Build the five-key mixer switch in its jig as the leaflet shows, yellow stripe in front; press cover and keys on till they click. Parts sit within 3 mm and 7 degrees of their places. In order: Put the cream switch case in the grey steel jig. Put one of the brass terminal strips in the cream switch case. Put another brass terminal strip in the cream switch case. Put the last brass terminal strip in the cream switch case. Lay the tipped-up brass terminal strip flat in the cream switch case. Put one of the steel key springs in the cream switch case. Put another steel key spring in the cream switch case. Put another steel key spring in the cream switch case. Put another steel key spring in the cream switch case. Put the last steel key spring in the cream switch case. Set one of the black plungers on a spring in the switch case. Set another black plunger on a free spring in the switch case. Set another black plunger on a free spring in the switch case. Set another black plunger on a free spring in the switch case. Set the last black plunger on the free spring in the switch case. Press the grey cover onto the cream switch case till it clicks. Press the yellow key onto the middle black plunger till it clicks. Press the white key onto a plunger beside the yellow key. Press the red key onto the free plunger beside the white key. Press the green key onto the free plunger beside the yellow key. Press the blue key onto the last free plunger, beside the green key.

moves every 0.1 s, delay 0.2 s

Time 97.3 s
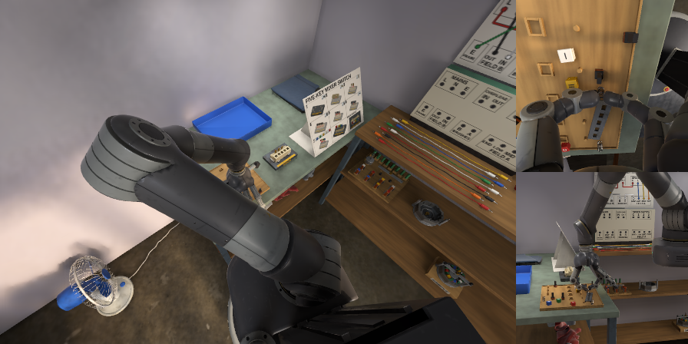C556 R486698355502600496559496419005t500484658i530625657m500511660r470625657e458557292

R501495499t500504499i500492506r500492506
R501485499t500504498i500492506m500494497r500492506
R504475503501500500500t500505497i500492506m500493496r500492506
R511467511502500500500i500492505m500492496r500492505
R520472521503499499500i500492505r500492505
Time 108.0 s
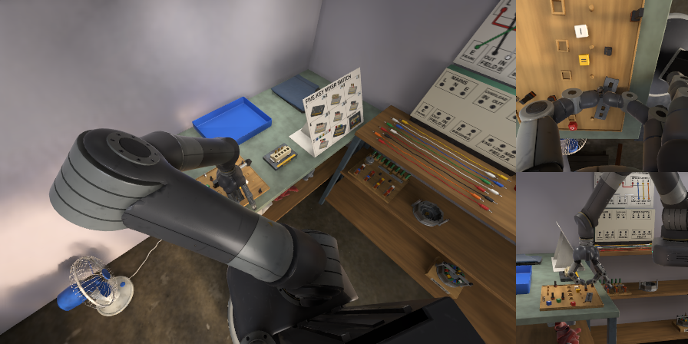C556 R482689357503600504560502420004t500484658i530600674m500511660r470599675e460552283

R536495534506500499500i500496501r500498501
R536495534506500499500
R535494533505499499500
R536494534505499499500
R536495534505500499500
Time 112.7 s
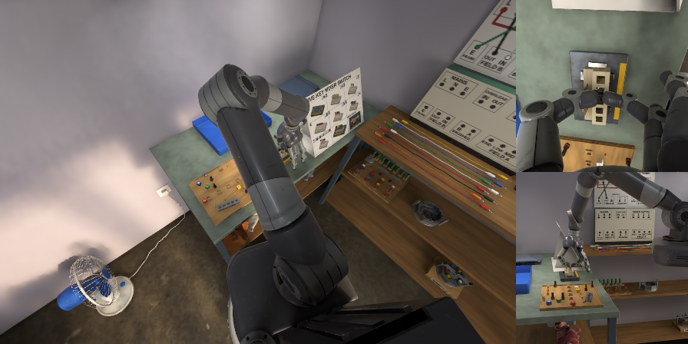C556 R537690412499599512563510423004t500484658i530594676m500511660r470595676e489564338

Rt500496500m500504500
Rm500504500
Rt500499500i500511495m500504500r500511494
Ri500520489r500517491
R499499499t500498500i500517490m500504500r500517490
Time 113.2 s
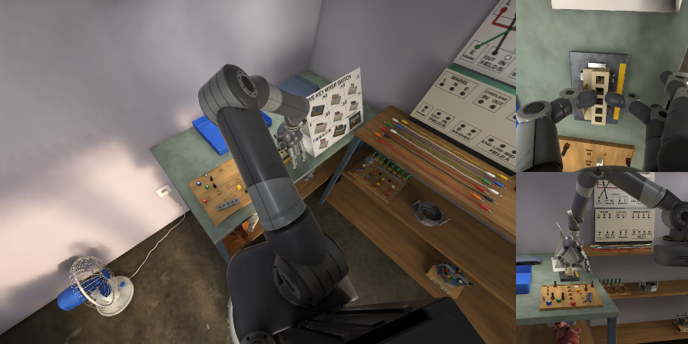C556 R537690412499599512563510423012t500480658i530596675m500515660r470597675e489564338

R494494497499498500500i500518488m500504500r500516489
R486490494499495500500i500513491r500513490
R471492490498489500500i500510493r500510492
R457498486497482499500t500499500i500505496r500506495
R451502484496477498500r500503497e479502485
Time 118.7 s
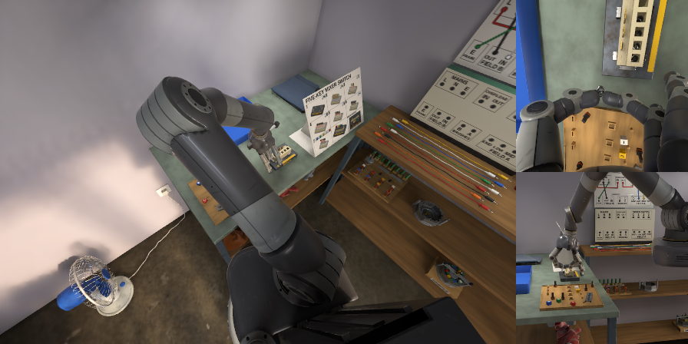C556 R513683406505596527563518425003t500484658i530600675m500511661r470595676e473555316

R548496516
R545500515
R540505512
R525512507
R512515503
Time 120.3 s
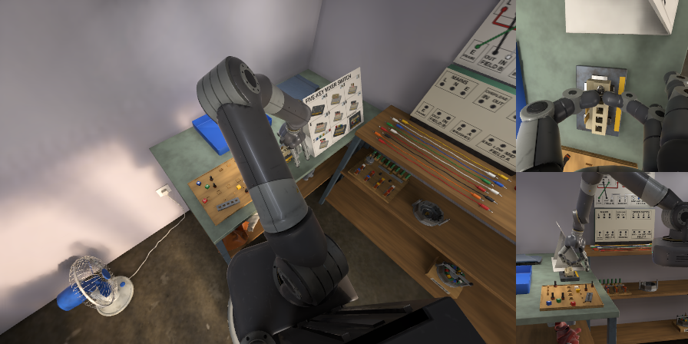C556 R541687415504596528563519425003t500484658i530600675m500511661r470595676e490558334

hold
hold
R501501499
R501502499
R500502499
R500502498
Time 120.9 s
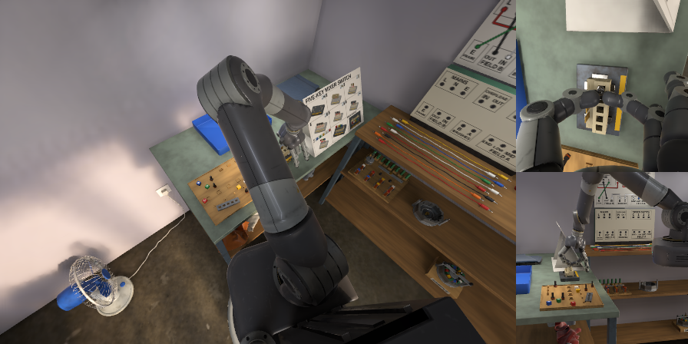C556 R540688415504596528563520425003t500484658i530600675m500511661r470595676e491558334

R500502496
hold
R501501499
R501502501497500502500
R501503502493499503500
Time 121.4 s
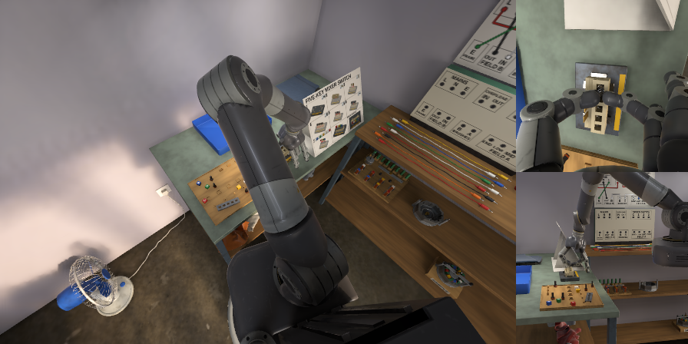C556 R540688414504596528563520425003t500485658i530600675m500511661r470595676e491558334

R502503502491499504500
R502503501490500505500
hold
R501501499498500501500
hold
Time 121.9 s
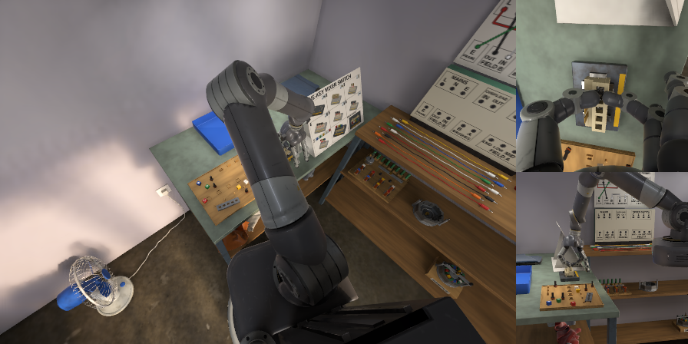C556 R541690415497599514562513423003t500485658i530600675m500511661r470595676e493563339

hold
hold
Rt500504498m500494497
Rt500501499m500498499
Rt500499500m500501500
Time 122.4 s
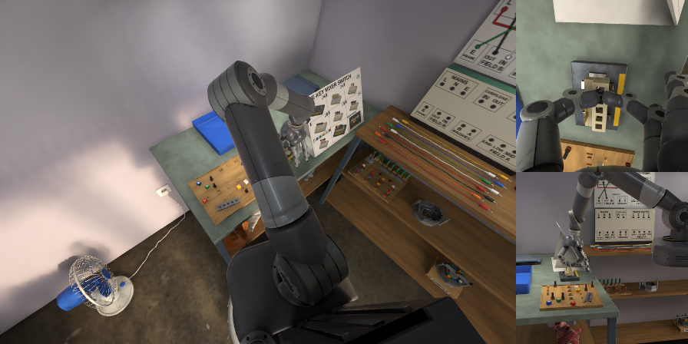C556 R541689415497599514562513423003t500485658i530600675m500511661r470595676e494563340

Rt500498500m500502500
Rt500496500m500504500
Rt500496500i500502499m500506500r500502499
Rt500498500i500511493r500513493
Ri500517488r500519489
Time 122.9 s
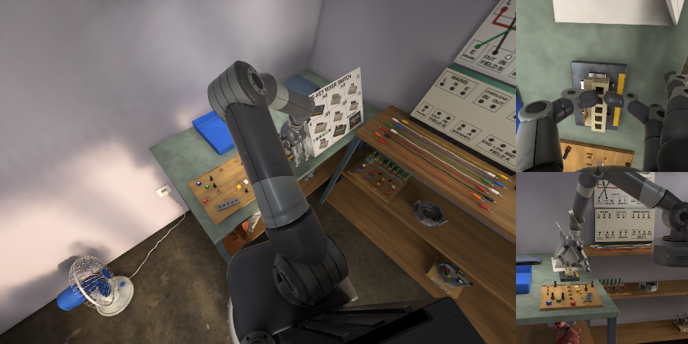C556 R541689415497599514562513423010t500481658i530600675m500514661r470595676e494563340

R500500499i500518487r500519488
R497494494i500514490m500501499r500516489
R492489486499500500500i500509493m500500499r500512491
R483492472498500499500i500505496r500508494
R476499461496500498500r500504496
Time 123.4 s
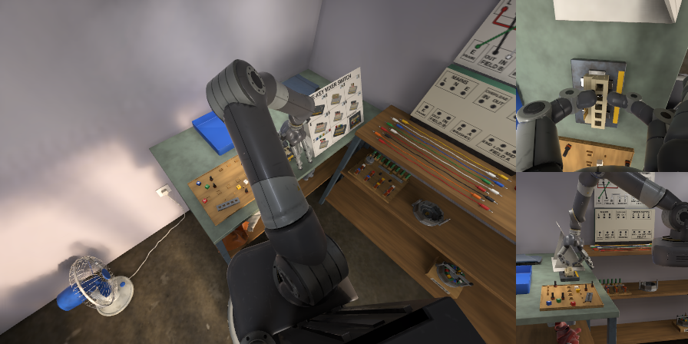C556 R539687412497599513562512423013t500481658i530623659m500517660r470620661e492561337

R472503456495500498500i500503497r500502498e472496478
R471504454494500498500i500502498
R472505454494501498500i500502498
R472505454493501498500i500503497
R472504454493500498500
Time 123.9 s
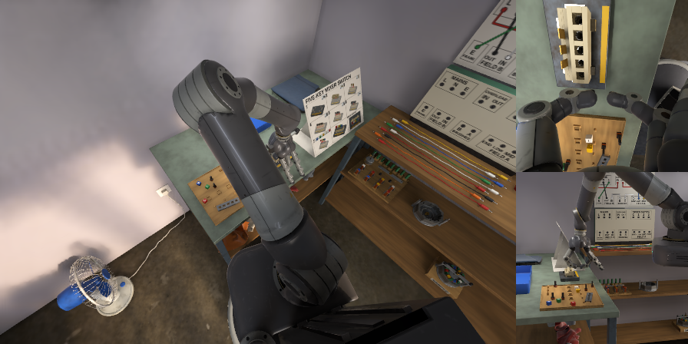C556 R524688389501600505562504422013t500481658i530622659m500517660r470621660e480555322

R471504454494500498500
R474505457495500498500
R477506463496500498500
R483507473497500499500
R489508481
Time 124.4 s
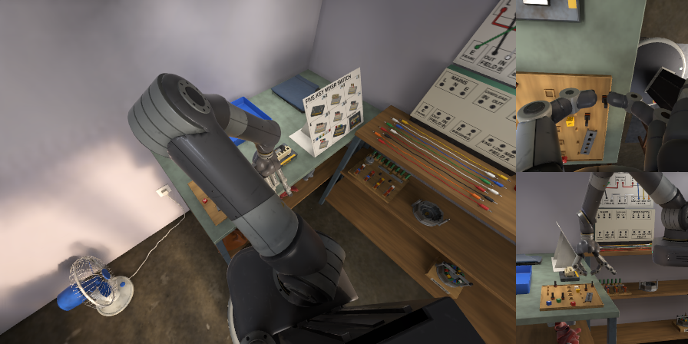C556 R509690365505600496562494421013t500481658i530622659m500517660r470621660e469552306

R496506490
hold
hold
hold
hold
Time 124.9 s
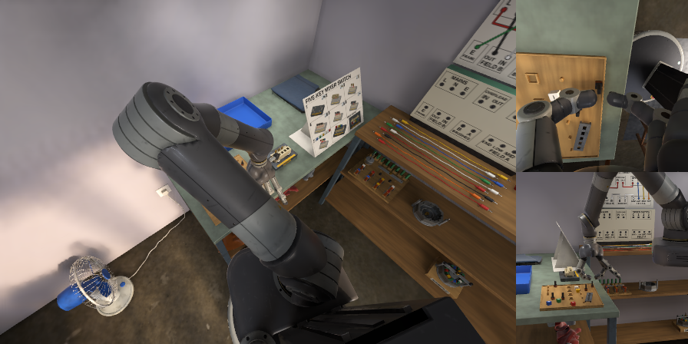C556 R507692360505600494562493422013t500481658i530622659m500517660r470621660e468552303

R500506499
R500512499
R500514500
R500511500
R501507498
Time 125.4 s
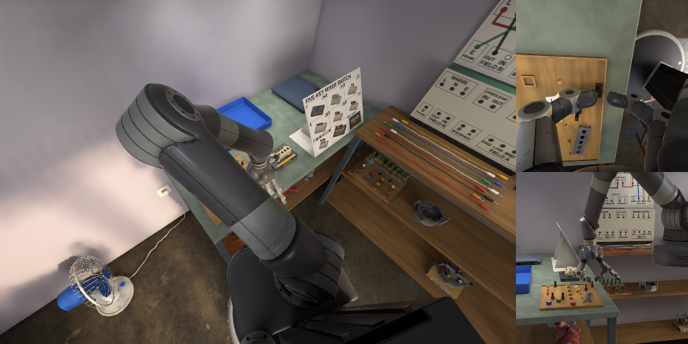C556 R506696360505600494562492422013t500481658i530622659m500517660r470621660e467555306

hold
R501500499500500500500
Rt500505499i500503497m500496500
Rm500495500
Rt500505500m500495500
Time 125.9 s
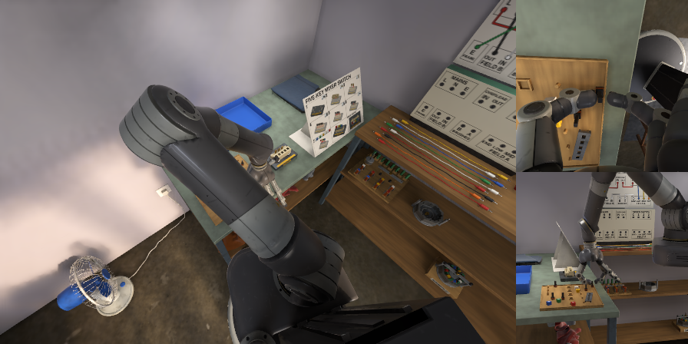C556 R507698360505600494562492422012t500481658i530622659m500517660r470621660e467556307

Rt500504500i500503497m500495500
Rt500503500m500495500
Rt500500499i500503497m500498499r500503497
R500501499t500501498i500501499m500496497r500501499
Rt500503497i500496503m500493495r500496503
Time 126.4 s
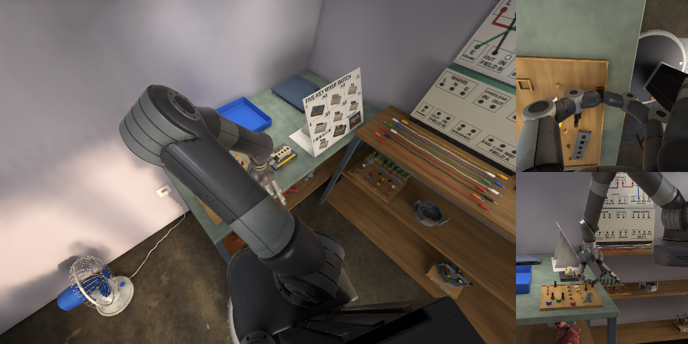C556 R507698360505600494562492422003t500486658i530621660m500512661r470621660e467556307

R501499500i500493505m500494496r500493505
R503493505t500504498i500493506m500493497r500493505
R506487513i500496503r500496503
R513487525i500498501r500499500
R518489537t500504498r500501499
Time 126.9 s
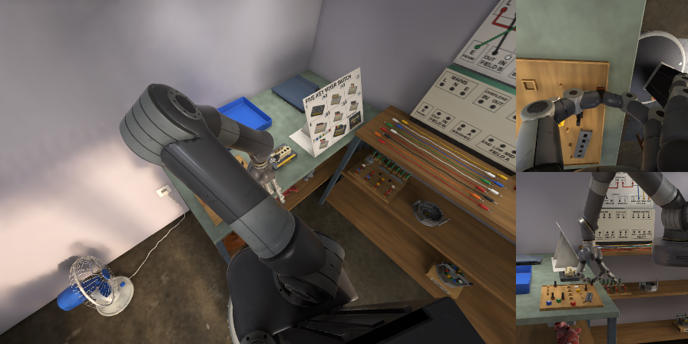C556 R508695363505600494562492422001t500486657i530610669m500510659r470608670e468555307

R521490543499499500500i500497502r500501499
R521490544i500495503
R521490544
R521491543501499500500
R520492540i500498501
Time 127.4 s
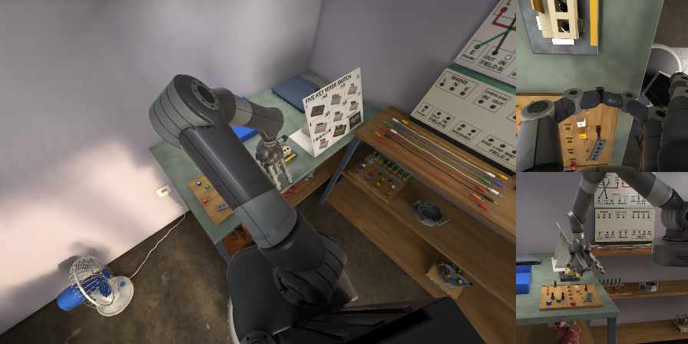C556 R518688387505600493562491422001t500486657i530605672m500510659r470603673e474560322

R517494534i500497501
R512499525
R508503517i500497501
R504503508i500496502
Ri500495502
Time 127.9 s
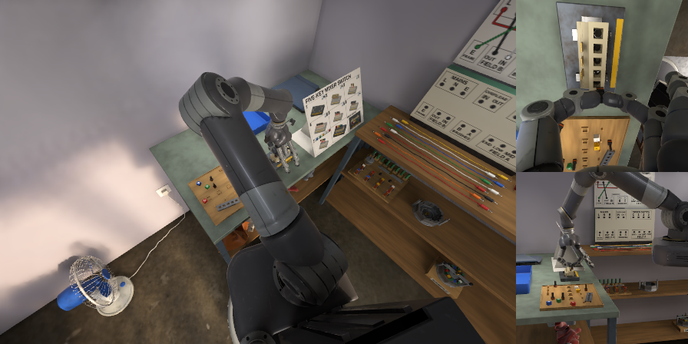C556 R526686404505600493563491423001t500486657i530601674m500510659r470603673e481566334

hold
hold
R500501498
R500502498500501500500
hold
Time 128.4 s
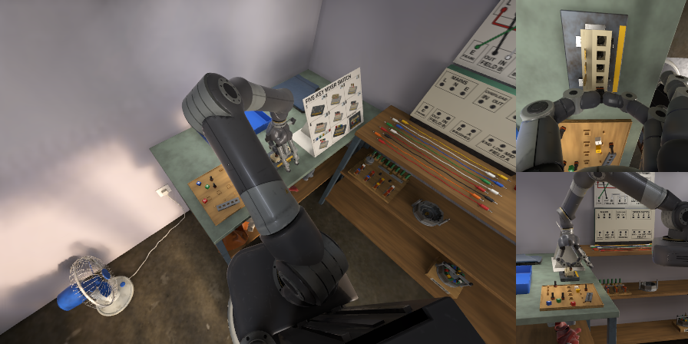C556 R527687404505600493563492423001t500486657i530595676m500510659r470603673e481566334

R500501499
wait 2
R500502498499500501500
R499503498
R500505499
R500505499
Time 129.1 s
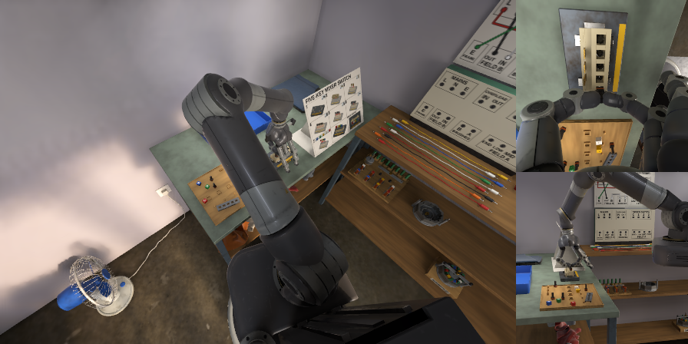C556 R526687404504600493562491422001t500486657i530595676m500510659r470603673e481567334

hold
R501501499
hold
hold
Rt500502499m500497498r500502499
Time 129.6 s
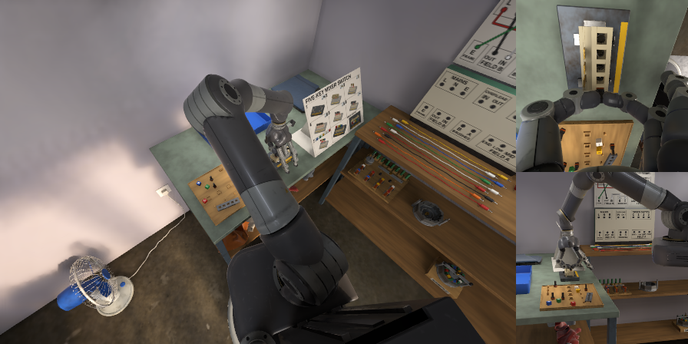C556 R526689404504600492562491422001t500486657i530595676m500510659r470603673e481567335

Rt500499500m500499500r500501500
Rt500498500m500501500
Rt500497500m500503500
Rt500497500m500503500r500499501
Ri500502499m500503500r500500501
Rt500499500i500513493m500503500r500509494
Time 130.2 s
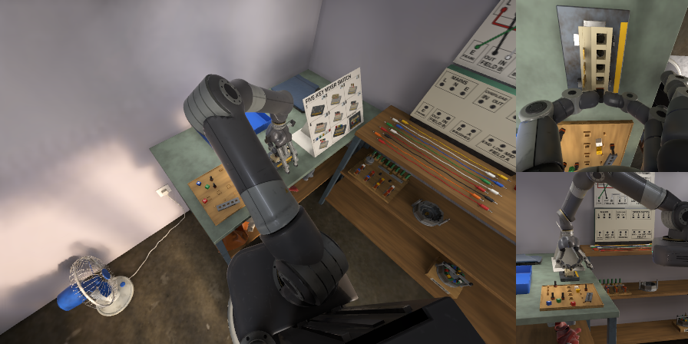C556 R526689404504600492562491422006t500483657i530595676m500512660r470604673e481567335

Ri500520489r500514490
R499496498t500499500i500520488m500503500r500513491
R497489495i500515489r500515488
R490487486i500510492r500510492
R480493474500501500500
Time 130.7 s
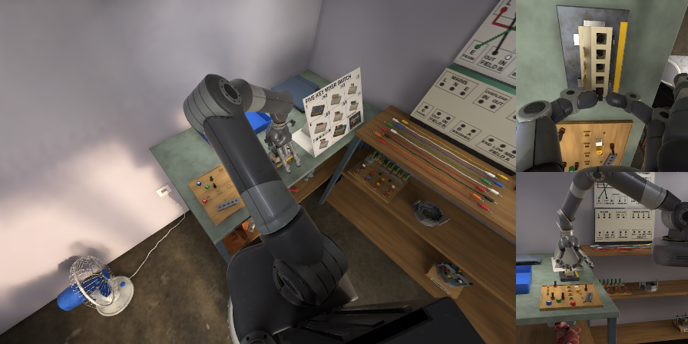C556 R526687403504600492562491422011t500482657i530616664m500516660r470613667e481566333

R473499465t500499501i500504497r500508493
R470504462500501500500
R470506461500501500500r500503497
R470507461500502499500i500501498e477499471
R470507461i500502498r500502498e478500470
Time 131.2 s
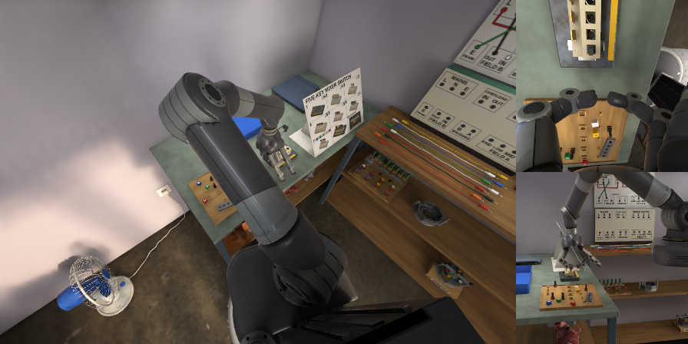C556 R513686388504600493561492421013t500481658i530623658m500517660r470623659e472558318

R470507461500501500500i500503497r500504497e482499471
R472507463i500505496
R475507467500501500500r500502498
R480508474i500502498
R486509482
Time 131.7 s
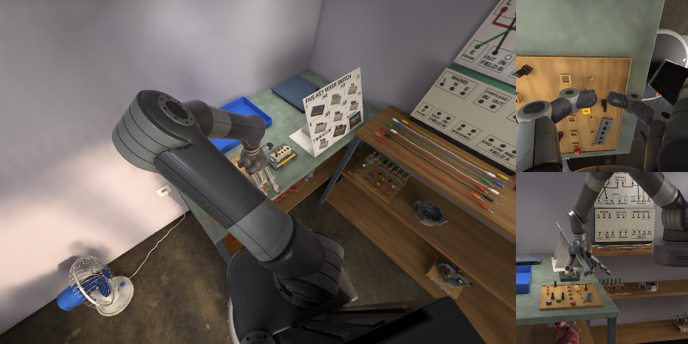C556 R497689367504600494559492420014t500480658i530624658m500517660r470625657e463555299

R493507490
R498503495
R500501498
hold
hold
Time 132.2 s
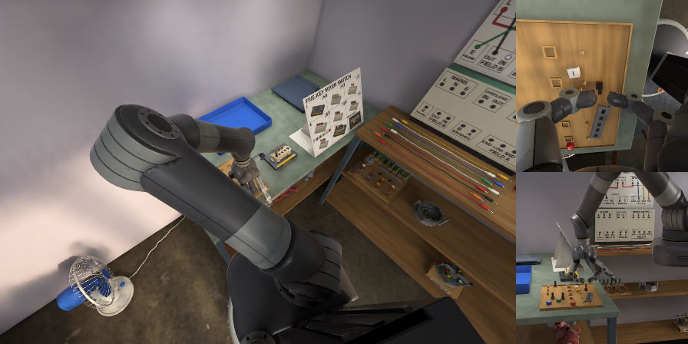C556 R491692360505600494559492419014t500480658i530625657m500517660r470625657e461556296

hold
R501506499
R500512499500499500500
R500514499
R500512499
R501506499
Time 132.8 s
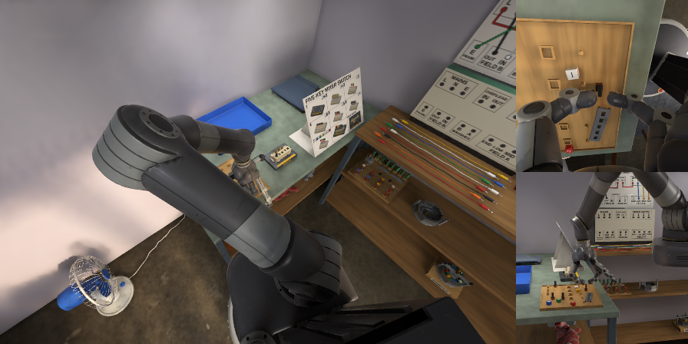C556 R491695360505600493559492420014t500480658i530625657m500517660r470625657e460558298

hold
hold
Rt500504500m500496500
Rt500505500m500495500
Rt500505500m500495500
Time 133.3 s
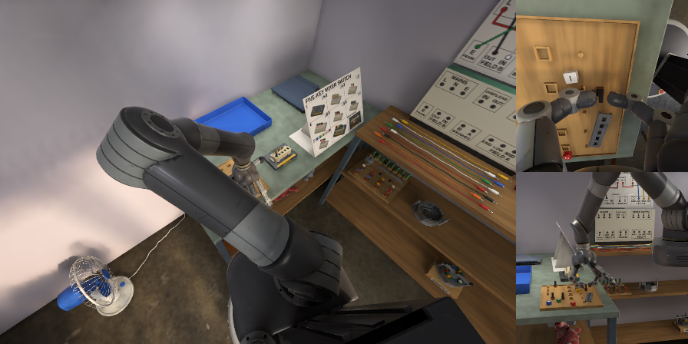C556 R491698360505600493559492420014t500480658i530625657m500517660r470625657e459559299

Rt500504500m500495500
Rt500504500m500495500
Rt500500499m500499499
Rt500501498i500497503m500497497r500497503
Rt500503497i500493506m500494496r500493506
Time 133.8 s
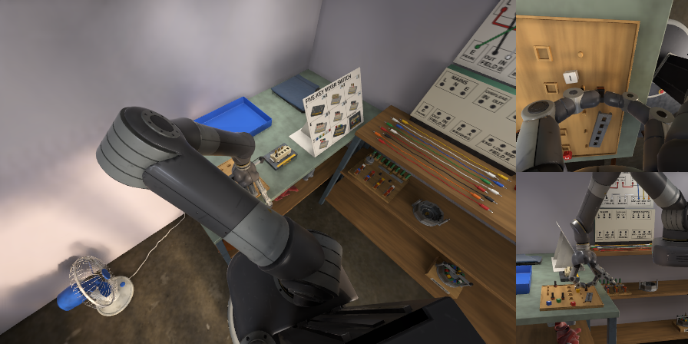C556 R491698360505600493559492420003t500486659i530625657m500512661r470625657e460559299

R501500500i500493506m500493496r500493506
R504493504t500504498i500492506r500492506
R509485510i500492506r500492506
R518482520500499500500i500492506r500492506
R526483530i500492505r500492505
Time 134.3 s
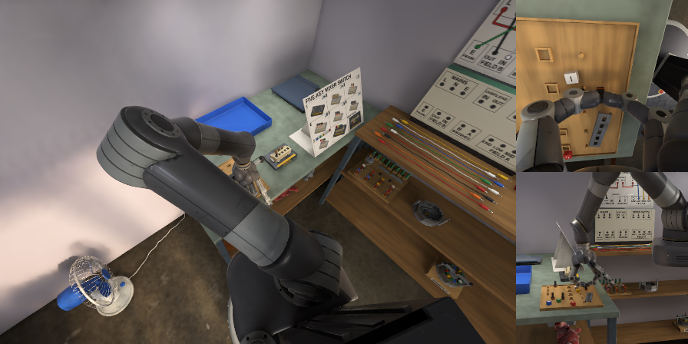C556 R492695362505600493559492420002t500486657i530616664m500511659r470616664e461557299

R531484535500499500500i500492505r500492505
R531484536500499500500i500493504r500492505
R531484535500499500500i500492504r500492505
R531484536
R531484536501499500500i500494503
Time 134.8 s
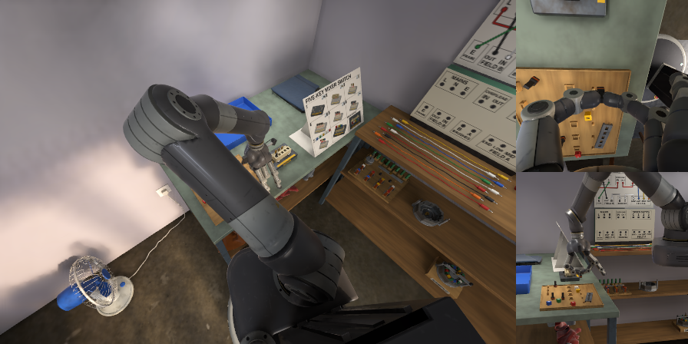C556 R507686380505600493561492421001t500486657i530604672m500511659r470604672e470557313

R531484535501498500500i500494503
R531486535
R530491535500499499500
R524506528
R516520518
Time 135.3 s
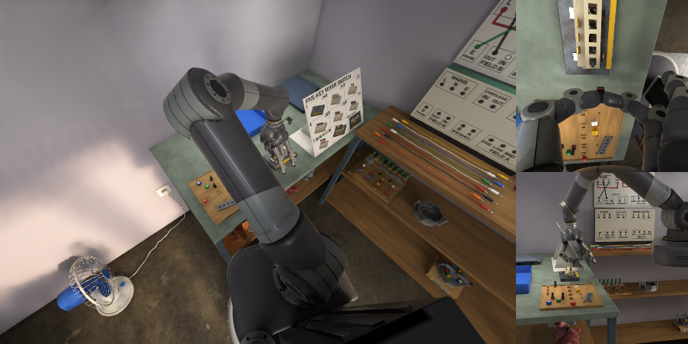C556 R524677400505600493563491423001t500486657i530595676m500511659r470600675e481560329

R509524509
R503520502
R500511498
R500504498
hold
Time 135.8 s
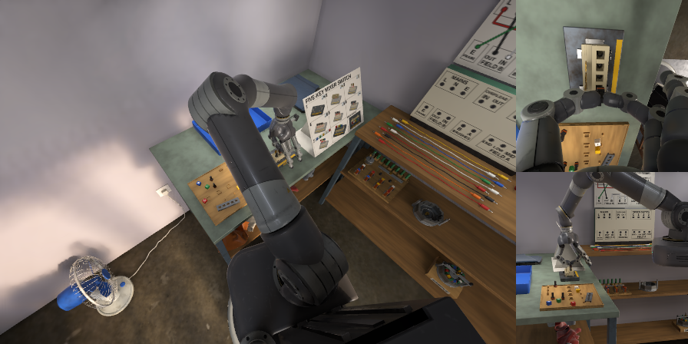C556 R530685407506600493563491423001t500486657i530595676m500511659r470600675e483567336

hold
R500502499501500502500
R500503499502500503500
hold
hold
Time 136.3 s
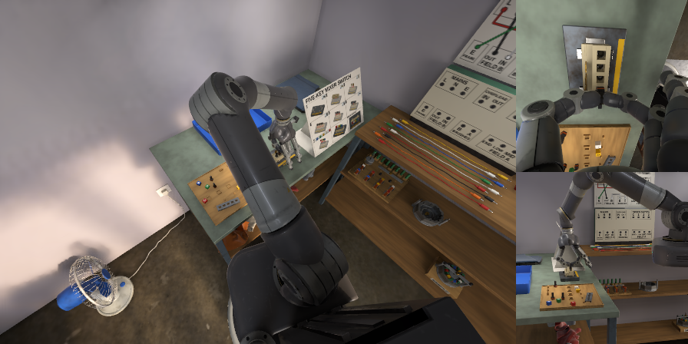C556 R530687407504600494563493423001t500486657i530595676m500511659r470600675e484567337

R500500499500500501500
hold
hold
R499501499
R499501498
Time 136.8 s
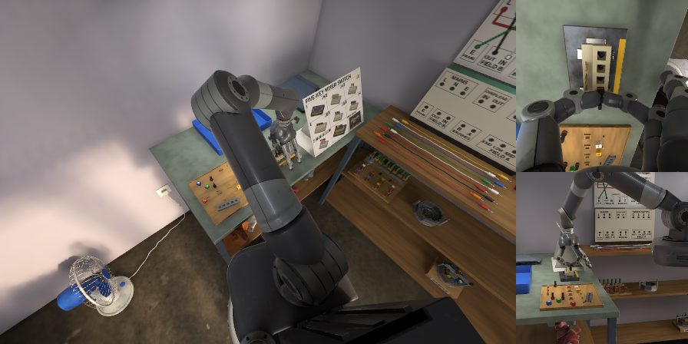C556 R530687407502600495563494423001t500486657i530595676m500511659r470600675e485566337

R500502498
R500502498
R500504498
R500505499
hold
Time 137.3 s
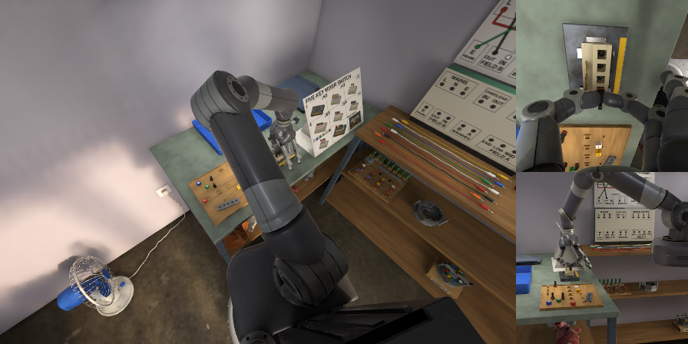C556 R530688407502600495563494423001t500486657i530595676m500511659r470600675e485567337

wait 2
Rt500502499m500497499
Rt500499500m500499500
Rt500498500m500501500
Rt500497500m500503500
hold
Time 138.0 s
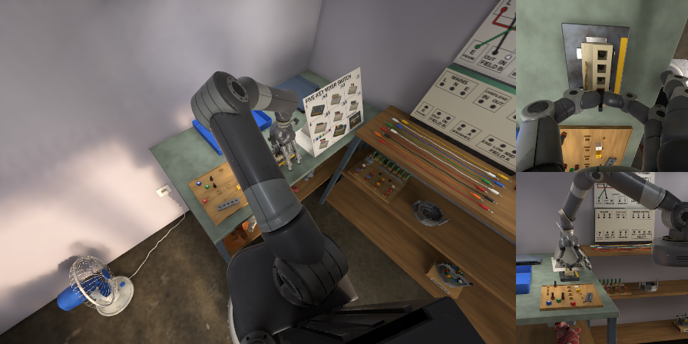C556 R530689407502600495563494423003t500485658i530595676m500511660r470600675e485567337

hold
Rt500499500i500511494m500502500r500509494
Ri500517491m500502500r500514491
R498496499500499500500t500498500i500520488m500503500r500519487
R494488498500498500500i500516489r500516489
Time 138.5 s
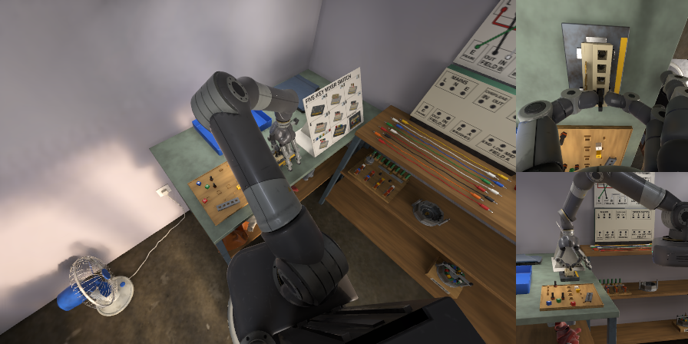C556 R530689407502600495563494423008t500483657i530600674m500514660r470604672e485567337

R483486496500492500500i500513490r500511491
R467491493500483500500i500509493r500506495
R454497491500475499500i500506495
R449501490500470498500r500502498
R450503489500468499500
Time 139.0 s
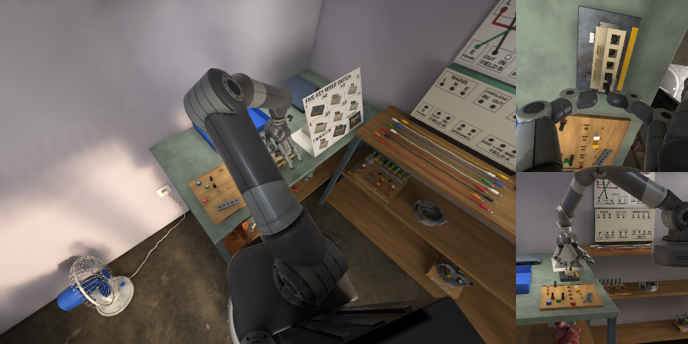C556 R521684406503600495573494432012t500481657i530622659m500517660r470622659e482563332

R450504490500468499500
R453506491500472499500
R458510491500478500500
R470514493500487500500
R485517496501495500500
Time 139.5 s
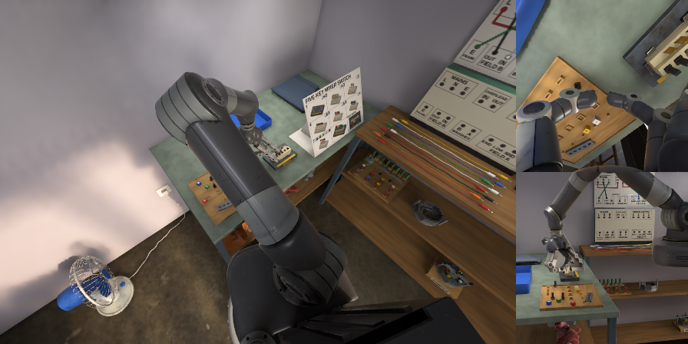C556 R492686401508600498599492488013t500481657i530624658m500517660r470624657e473559320

R494514498
R499507499
hold
R500500499
hold
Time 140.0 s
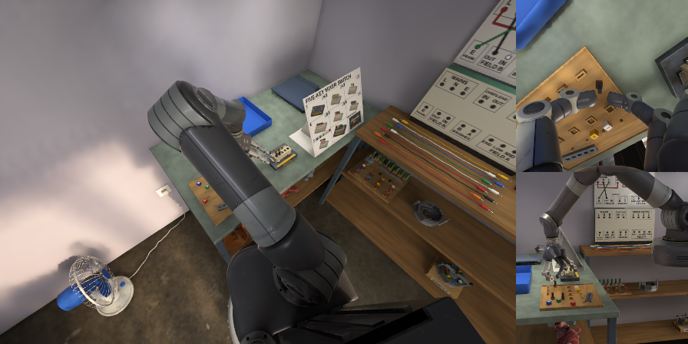C556 R485692399508600500600492497013t500481657i530624658m500517660r470624657e471562320

hold
hold
R501500500
hold
hold
hold
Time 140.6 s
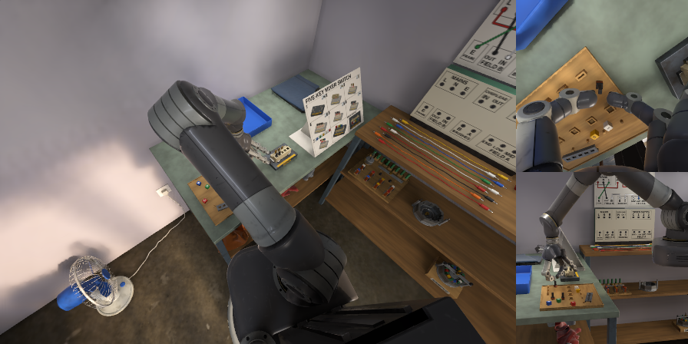C556 R485692400508600500600492496013t500481657i530624658m500517660r470624657e471562320

R501506499
R501512500
R501513500
R501511499t500504500m500496500
Rt500505500
R500502499m500496500
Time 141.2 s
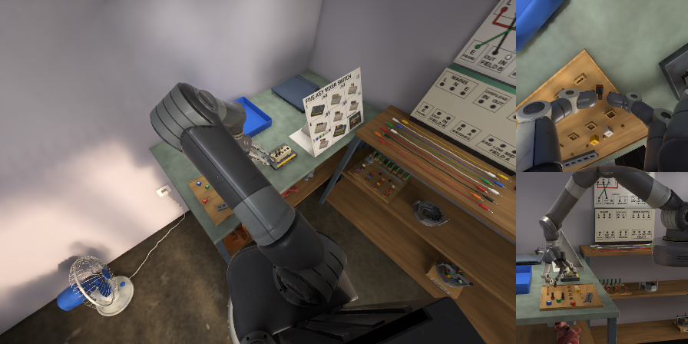C556 R485697400508600500600492496013t500481657i530624658m500517660r470624657e470565322

Rt500504500m500496500
Rt500503500m500496500
Rt500499500m500499500
Rt500500499i500499500m500497498r500498502
Rt500502498i500496504m500495496r500494505
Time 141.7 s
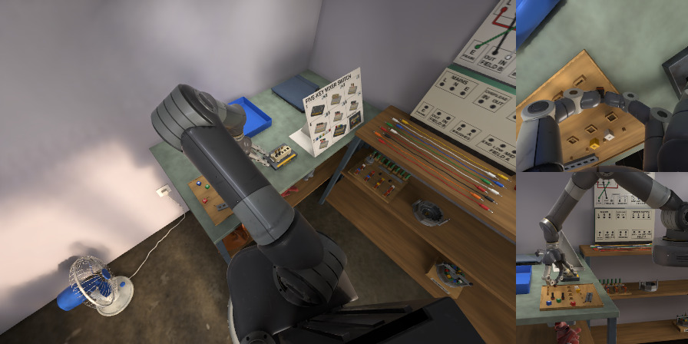C556 R485698400508600500600492496003t500486658i530624658m500512660r470624657e470565322

R501499499t500504497i500492507m500494496r500493506
R501490499i500492506m500494497r500492506
R502480499500501500500t500504498i500492506r500492506e500497497
R509470501500504500500i500493505r500492506e503493496
R518465503500509500500i500493505r500492505
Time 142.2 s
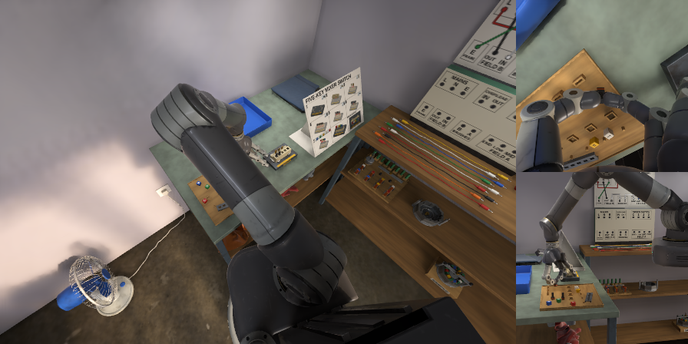C556 R485694400508600500600492496002t500486657i530614666m500511659r470616663e470563320

R530471506500515500500r500492505
R540481508499521500500r500492505
R545488509499524500500i500500499r500492505
R547490510500525499500i500501499r500492504
R547491509500526499500i500499500r500493503
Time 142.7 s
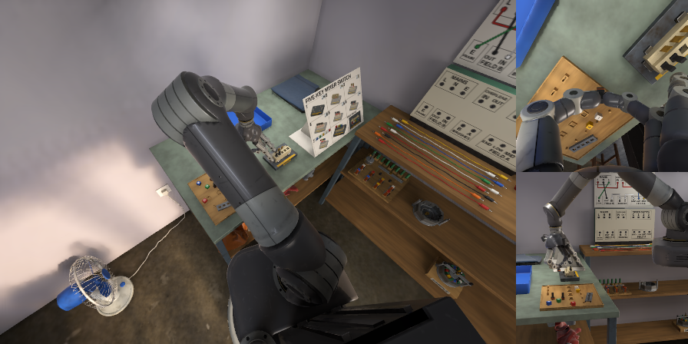C556 R500680403507600497595492469002t500486657i530606671m500511659r470605671e476558322

R546492509500526500500i500495503r500495502
R547495510500523500500r500496502
R545500509500519499500i500495503
R534513506500512499500
R520524503500506500500
